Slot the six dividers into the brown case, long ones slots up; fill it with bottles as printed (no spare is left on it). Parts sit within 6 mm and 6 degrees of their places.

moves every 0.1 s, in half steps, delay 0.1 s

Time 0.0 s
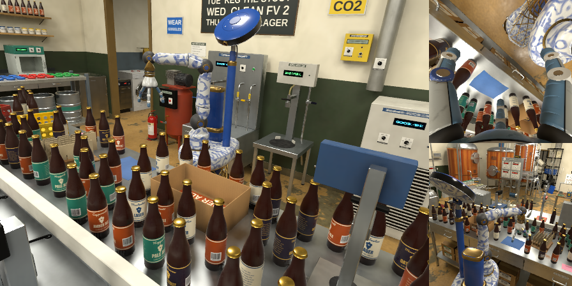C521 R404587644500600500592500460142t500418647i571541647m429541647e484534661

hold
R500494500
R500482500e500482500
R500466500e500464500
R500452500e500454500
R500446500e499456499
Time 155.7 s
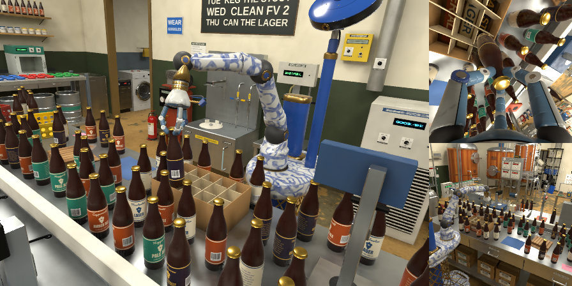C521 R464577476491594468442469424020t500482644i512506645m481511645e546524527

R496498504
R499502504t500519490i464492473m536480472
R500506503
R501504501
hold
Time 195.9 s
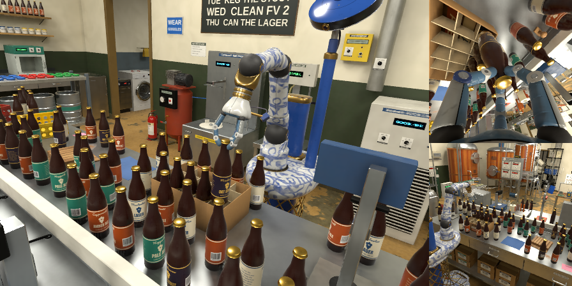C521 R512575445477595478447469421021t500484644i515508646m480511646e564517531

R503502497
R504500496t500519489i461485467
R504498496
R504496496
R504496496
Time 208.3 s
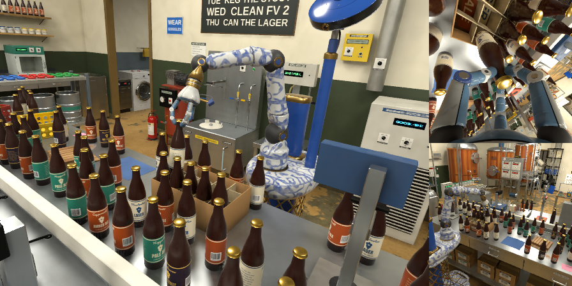C521 R467577504475589462448454428021t500484645i515508646m480511646e562514550

R504502504
R503500506
R501502504
R501506501
hold
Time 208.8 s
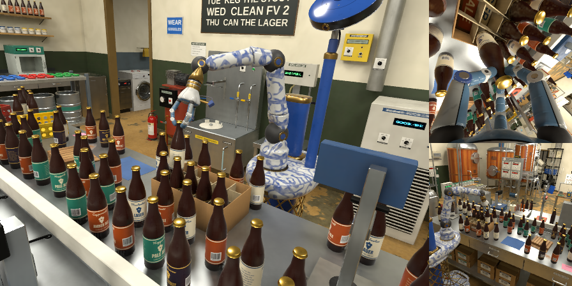C521 R467578505475589462448454428021t500484645i515508646m480511646e562514551

hold
R501496501t500520489i461485467m539484470
hold
R500498500501500501500
R497502492506500500500
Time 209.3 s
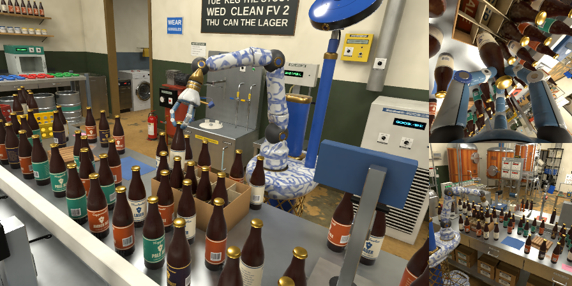C521 R467579505474589462448454428021t500484645i515508646m480511646e562514551

R491508483510500496500
R490510479511500494500
R490514482513500496500
R493522484508500497500t500519490m539485471
R494536489506500497500
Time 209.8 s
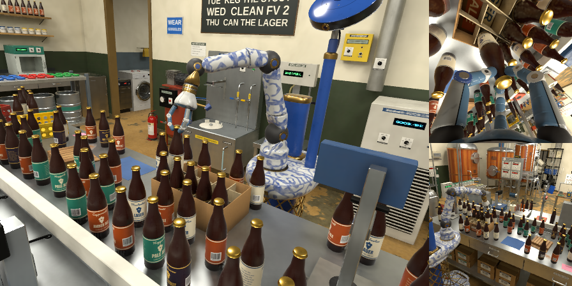C521 R465583500478593471447464424021t500484645i515508646m480511646e556516546

R499550493
R501556499
R501558501
R501556501t500518490i460485466m539485470
R501542501
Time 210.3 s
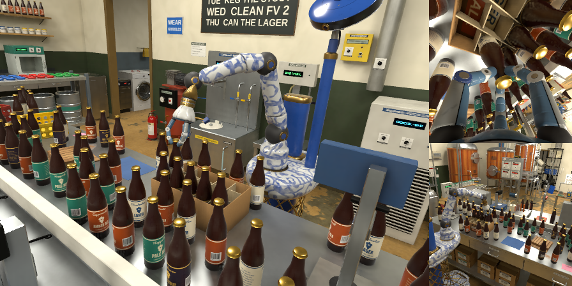C521 R465597499479594472446465423022t500483645i515508646m480511646e553517545

R501528501
R501518501i461485467
R501516501
R501508501
Rt500518491m539486472
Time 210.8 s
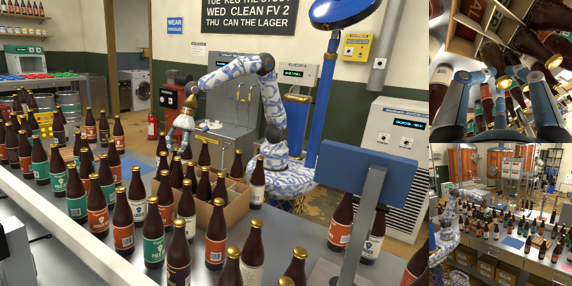C521 R465605499479594472446465423022t500484645i515508646m480511646e550518544

Ri461486468
hold
R500496500
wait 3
R501500501t500514493i464487473m535486476
Rt500506498i484494492m516494493
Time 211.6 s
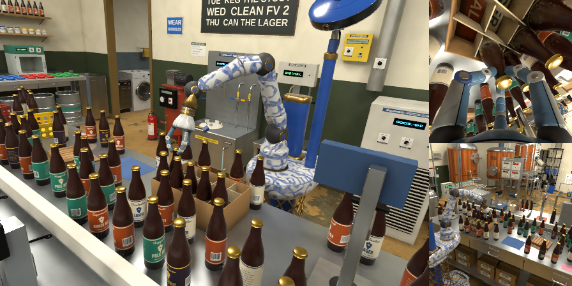C521 R465605499479594472446465423022t500484645i515509646m480511646e550518544

Rt500499500i500500501m500500501
R500500500i501500500m499500500
Rt500498499i501500499m499500499
Rt500498500i501501499m499501499
Rt500495500i503502499m498502499
Rt500490501i509505500m493504500
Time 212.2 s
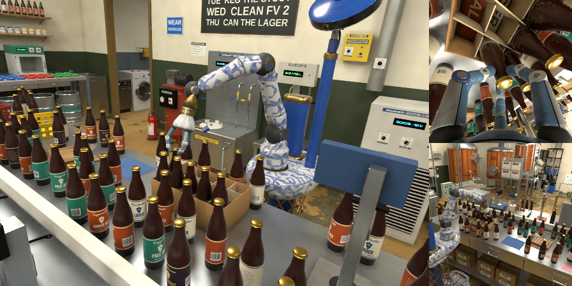C521 R465605499479594472446465423029t500480645i518510646m477513646e551518544

Rt500491501i508505500m492504500
Rt500494501m496502501
Rm501500500
Rm503498500
Rt500499500
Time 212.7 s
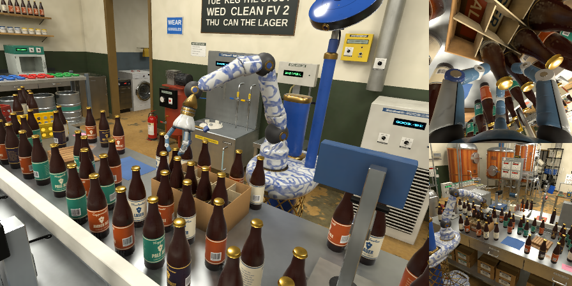C521 R465605499479594472446465423045t500470647i526515646m472516646e551518544

hold
hold
R500472500t500495500i504502500m496502500
R500442503t500494500i505503500m496503500
R497424511500508500500
R492424523500516500500
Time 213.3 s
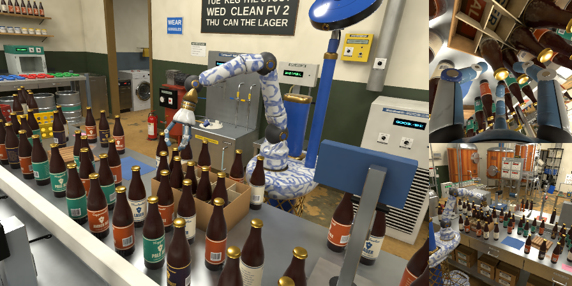C521 R465597500479594472446465424054t500465647i530517646m470517646e552517544

R483440537499526501500
R479464552497534503500
R473484567499538504500
R469496574500538503500
R466504579499540501500
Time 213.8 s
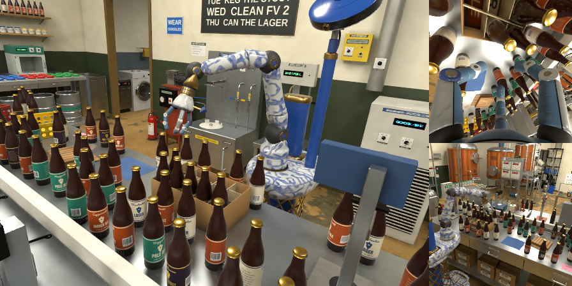C521 R460586513470593478428462442056t500464647i531518646m469518646e557516548

R465508584497540503500
R464510585499540504500
R464512588499538504500
R464514585499538504500
R465516584497536503500
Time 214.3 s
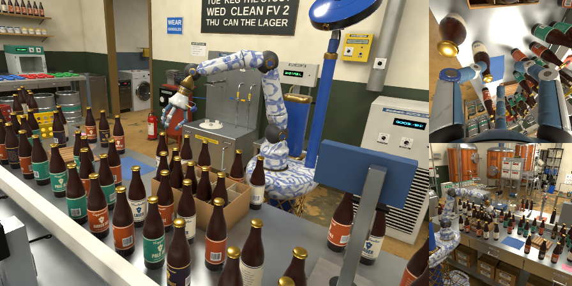C521 R449589538461591489413459474056t500464647i531518646m469518646e554516550

R472512568499526501500
R478508551501514501500
R489504526
R497502508
hold
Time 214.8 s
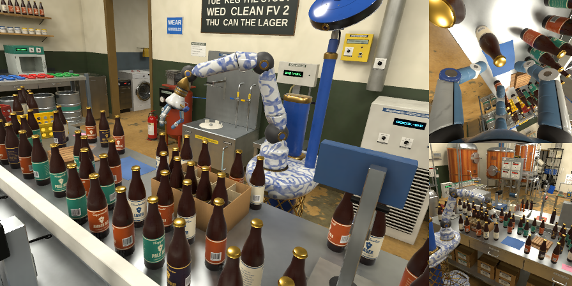C521 R444591549459591493410458485056t500464647i531518646m469518646e550517550

R500500500
R499502499t500503500i498499500m502498500
R490516490499500501500t500503499i496498499m504498499
R482534485t500513497i484491495m516491495
R483548486t500502500i498499500m501499500
R493552493t500508498i490494497m510494497
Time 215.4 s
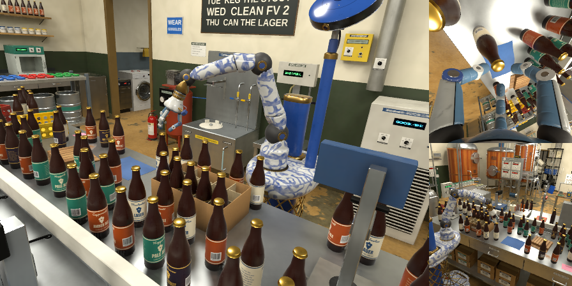C521 R442597547459591493410458485036t500472645i522513644m478513644e547519549

R499550499t500496502i506503503m494503503
R500544500m495503502
R500526500m493504502
hold
Rt500499500
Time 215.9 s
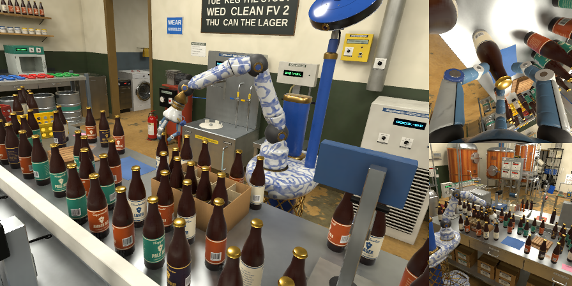C521 R441606547458591493411458485047t500469647i527516647m473516647e544520548

hold
Rt500504500i497498500m502499500
R500500500t500506500i495497500m504498500
Ri495497500m504498500
Rt500506500i495497500m504498500
Rt500505500i495497500m504497500
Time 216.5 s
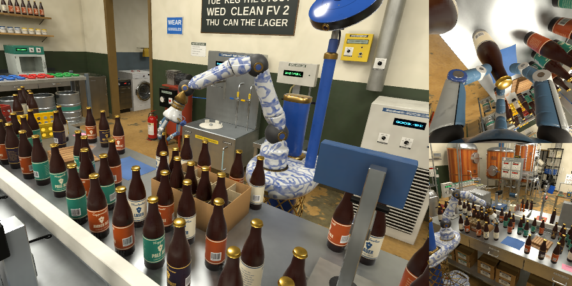C521 R441606547458591493411458485038t500474647i523513647m476514647e544520548

Rt500505500i495497500m504497500
Rt500506500i495497500m504497500
Rt500501500i495497500m500500499
Ri494497499m500500499
Rt500513494i486492492m515491493
Rt500523489i476486484m527485486
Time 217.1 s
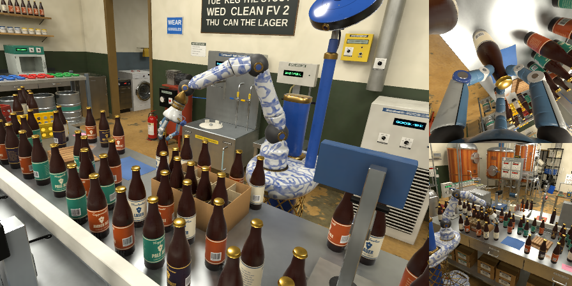C521 R442606547458591493411458485028t500478647i517510648m478513647e544520548

Rt500524488i474485482m529483483
hold
Rt500521489m527483483
Ri475486482
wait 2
R499494499501500496500
R497486500501500490500
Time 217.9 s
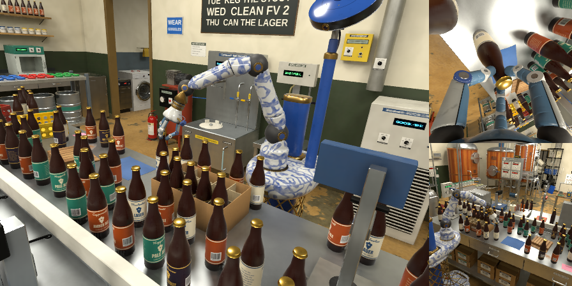C521 R442606547459591493410458485023t500482646i515508646m480512646e544520548

R497480500501502490500t500523487i473486481m528482481
R499472501501502490500t500525485i470485478m532481478
R501448501t500528483i468483475m535481475
R503422500t500529482i467482473m537480473
R511402494500498500500
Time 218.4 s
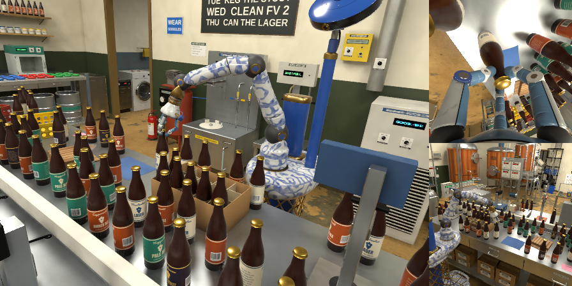C521 R441600547466594495407466486022t500482646i514508646m480510646e542521548

R518398487500494500500
R532404479496484501500
R547416470493472501500
R561428459492466503500
R569438450492464503500
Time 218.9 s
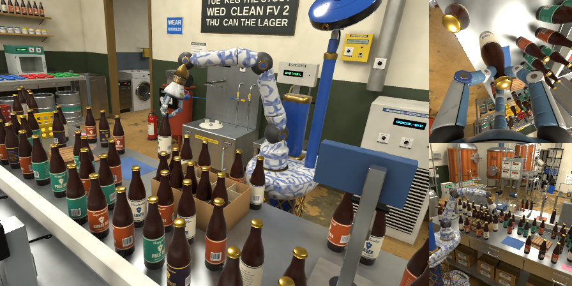C521 R449575541467593487410464473021t500483646i514508646m480510646e554516551

R575448444493464501500
R577454442492464500500
R580462436492464500500
R576468432490464501500t499527483i467483473m537481472
R570476429490464501500
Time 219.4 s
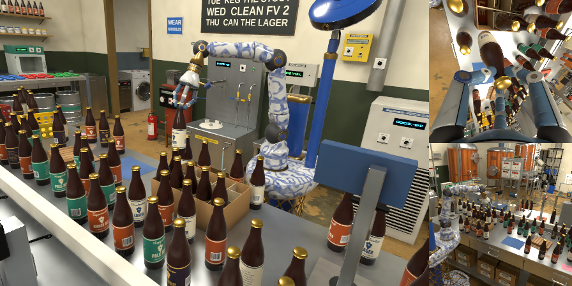C521 R466564527471592473422460452021t500483646i514508646m480510646e566513554

R560484428490464501500
R543496428492462500500
R528510426492464500500
R508532432493476501500
R497546438496488501500
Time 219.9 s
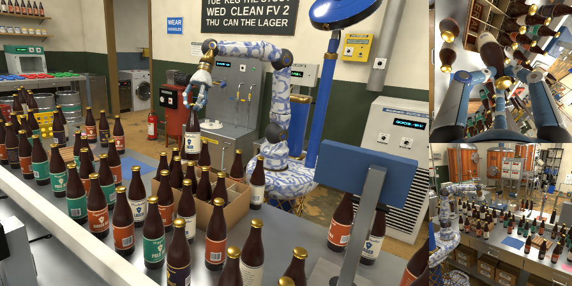C521 R480562508481589458441456432021t500483645i514508646m480511646e571513555

R493544456
R493534476
R496518493
hold
hold
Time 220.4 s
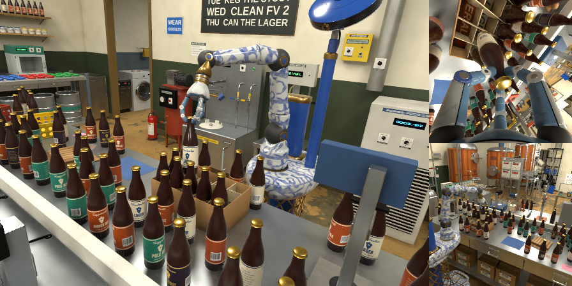C521 R479572498482588456445454430021t500483645i514508646m480511646e567513552

Rt499526484m538481472
hold
R499502501
R499506501
R499508501
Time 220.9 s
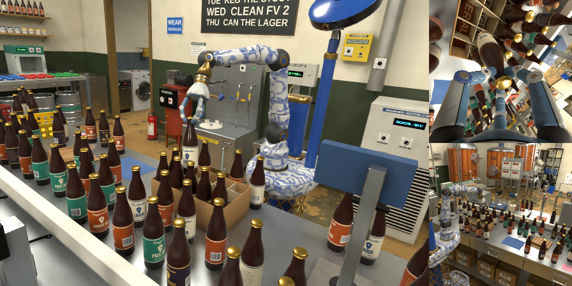C521 R479572498482588456445454430021t500483645i514508646m480511646e567513552

R499506501
R499506501t499526484m538480471
R499506501t499526484
R499506501t499526485
R499508501t499526485
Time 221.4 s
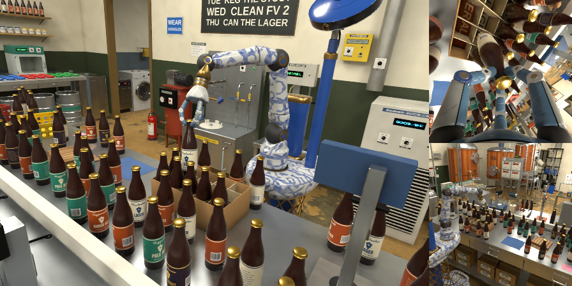C521 R478575498482588456445454430021t500483645i514508646m480511646e567513552

R499508501t499526485
R500508503t499526485
R500506503t499526485
R500504503t499526484
R499502504t499526484m539481470
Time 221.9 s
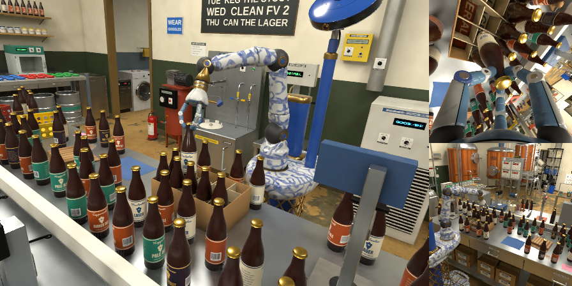C521 R478578498482588456445454430021t500483645i514508646m480511646e566513552

R499498507t499526485
R497496508t499526485
R497496508t499526485
R500500506t499526485
R500504503t499526485
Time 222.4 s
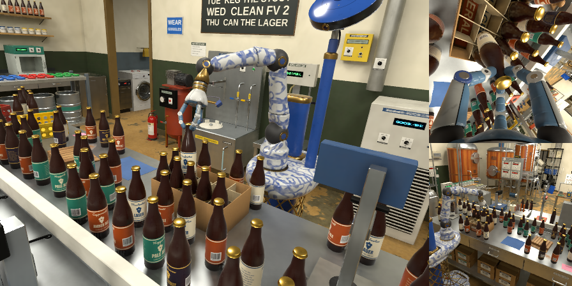C521 R477578500482588456445454430021t500483645i514508646m480511646e566514552

R500506503t499526485
R500506503t498526485
R501504501t498526485
Rt498525485
Rt498525485
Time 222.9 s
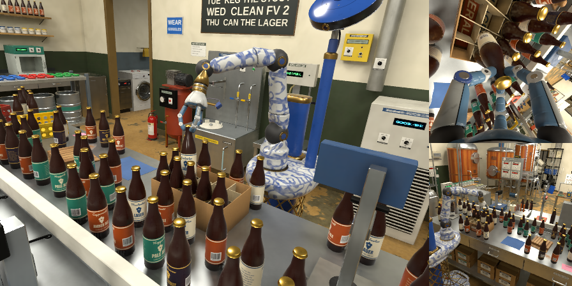C521 R477581500482588456445454430021t500483645i514508646m480511646e565514552

Rt498525485
R500496500t498525485m539480469
R501498490504500501500t498525485
R504502482511500503500t498525486i467484473m539480470
R506504475516500504500t498525485
R506504475516500504500t498525486
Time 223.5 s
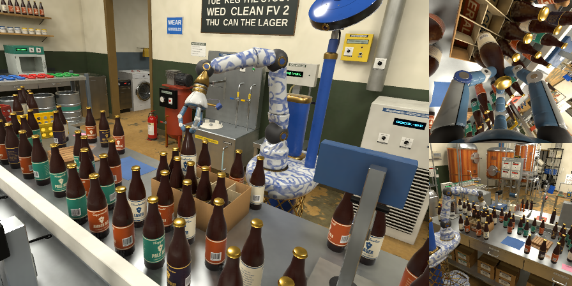C521 R477581498482590459445456428021t500483645i514508646m480511646e565514551

R504502476516500504500t498525486
R504502476516500504500t498525486
R506504477516500504500t498525485
R506512480513500504500t498525485
R504532487507500504500t498525485m539481469
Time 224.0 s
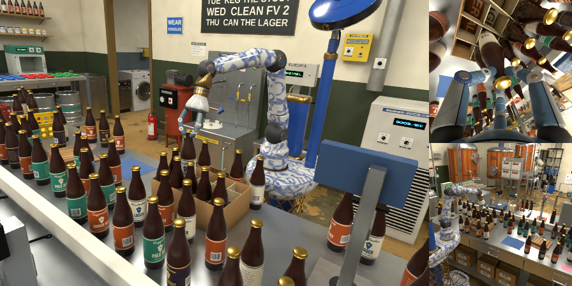C521 R478583491479594473447466423021t500483646i514508646m480511646e563514547

R501554493t498525485
R500566497t498525485
R500566500t498525485
R501554501t498525485
R503538503t498525486
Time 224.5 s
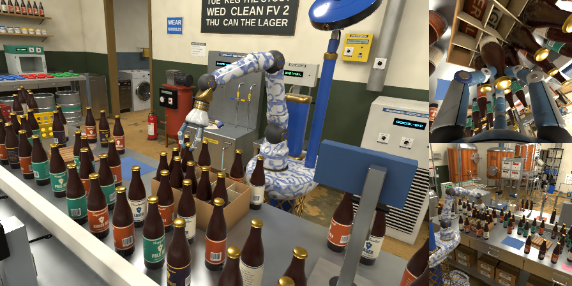C521 R478598489478594476447468421021t500483646i514508646m480511646e560515545

R501526501t498525486m539481470
R501518501t498525486
R501508501t498525486
R501502501t498525486m538482471
Rt498524486
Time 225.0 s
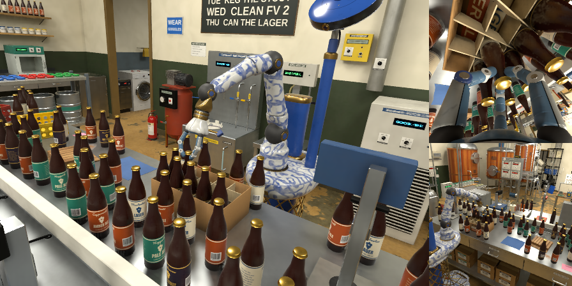C521 R479605490477594476447467422021t500483646i514509646m480511646e559516544

Rt498524486
R500496500t498524486
Rt498524486
R500498500t498524486m539481470
Rt498524486
Rt498524486m538482471
Rt498524486
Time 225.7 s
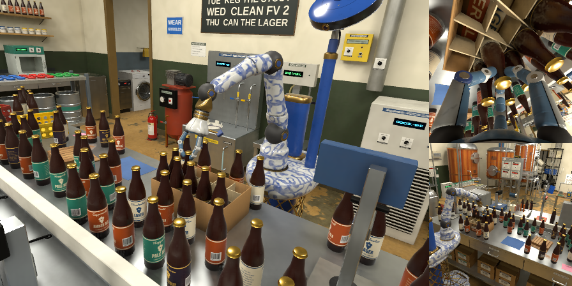C521 R479605490478594476447467422021t500483646i514509646m480511646e558516544

Rt498524487
Rt498524486m539482470
Rt498524486
R500500500t498518491i474487482m531485480
Rt499506497i490495495m512494495
Rt500499500i501500500m500500501
Rt500499500i501500500m499500500
Rt500499500i501501500m499501500
Rt500498500i501501500m499501499
Rt500493500i506503500m497502499
Rt500490500i510505500m493504499
Rm493505499
